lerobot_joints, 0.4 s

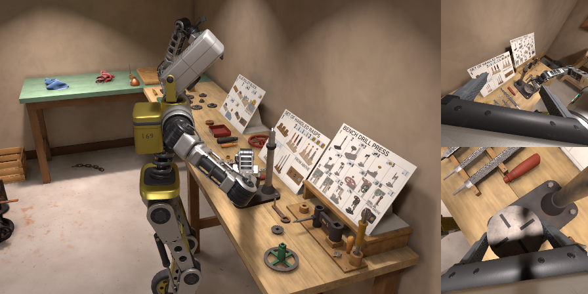R joints 55 39 -83 119 -122 65 1, 342 -30 77, 9 40 -91, 98 -21 1, 103. L joints 79 97 -5 112 -45 92 3, 246 320 601, 67 -54 -50, -64 -77 -3, 110. Torso joints 463. Base. Camera 14 -1520 1005, 13 89 -44, 99 -14 1
{"right_j1.pos": 55.0, "right_j2.pos": 38.8, "right_j3.pos": -83.1, "right_j4.pos": 119.5, "right_j5.pos": -121.9, "right_j6.pos": 65.2, "right_j7.pos": 1.2, "right_grip.pos": 94, "left_j1.pos": 78.8, "left_j2.pos": 97.3, "left_j3.pos": -4.9, "left_j4.pos": 111.8, "left_j5.pos": -45.5, "left_j6.pos": 92.5, "left_j7.pos": 3.1, "left_grip.pos": 100, "t1.pos": 463.4, "forward.pos": 0.0, "left.pos": 0.0, "turn_left.pos": 0.0}

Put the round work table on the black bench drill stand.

{"right_j1.pos": 54.9, "right_j2.pos": 38.9, "right_j3.pos": -83.1, "right_j4.pos": 119.3, "right_j5.pos": -121.9, "right_j6.pos": 64.9, "right_j7.pos": 1.0, "right_grip.pos": 100, "left_j1.pos": 78.9, "left_j2.pos": 97.3, "left_j3.pos": -5.1, "left_j4.pos": 111.9, "left_j5.pos": -45.5, "left_j6.pos": 92.4, "left_j7.pos": 3.1, "left_grip.pos": 100, "t1.pos": 463.4, "forward.pos": -0.1, "left.pos": 0.0, "turn_left.pos": 0.0}
